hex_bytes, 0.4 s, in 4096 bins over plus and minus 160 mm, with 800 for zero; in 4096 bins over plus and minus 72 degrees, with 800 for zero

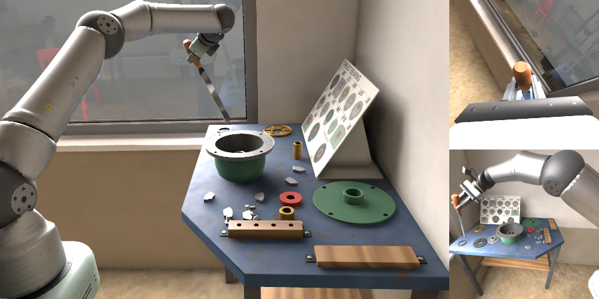R -113 225 1249, -44 55 71, 52 -49 70, 27. Camera 553, -2 41 91, 100 5 0

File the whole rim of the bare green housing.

79E8568EC84D8477BDFFF
